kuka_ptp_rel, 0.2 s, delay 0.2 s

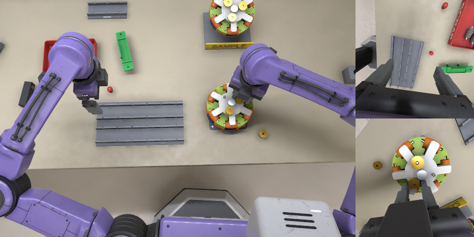R joints 100 26 93 96 -40 -119 -46, 478 -44 97, 0 0 -100, 40 92 0, 32. L joints 115 74 90 107 -19 -144 6, 438 362 177, 0 0 -100, 100 8 0, 94. Torso joints 580. Base. Camera 142 132 963, 29 1 -96, 5 -100 0

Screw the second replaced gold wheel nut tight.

R: PTP_REL {A1 4.36, A2 0.32, A3 -4.99, A4 1.15, A5 0.72, A6 4.89, A7 20.81}
R: GRIP(20.5)
L: PTP_REL {A1 -0.21, A2 0.01, A3 0.05, A4 -0.07, A5 -0.25, A6 0.19, A7 -0.25}
